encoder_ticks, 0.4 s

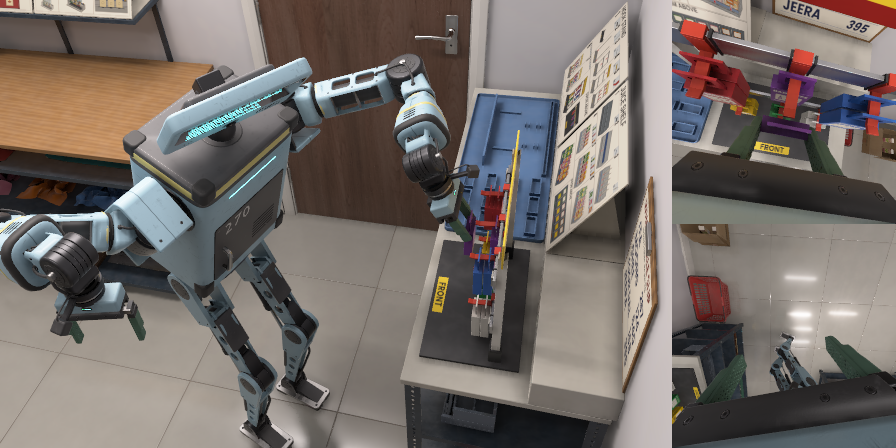R joints 60 128 -20 114 127 -103 62, 220 -508 435, 0 -1 -100, -82 -57 1, 110. L joints 126 36 -104 97 74 -80 83, 595 216 276, 47 17 -86, 34 -94 0, 58. Torso joints 473. Base. Camera 1097 -832 1448, -47 54 -70, 81 58 -10
2735,3507,1820,3343,3493,876,2755,110,3480,2463,861,3157,2889,1138,2988,58,473,0,0,2048

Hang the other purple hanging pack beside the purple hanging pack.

2735,3507,1820,3342,3493,877,2755,110,3468,2454,863,3113,2886,1151,2956,55,473,0,0,2048
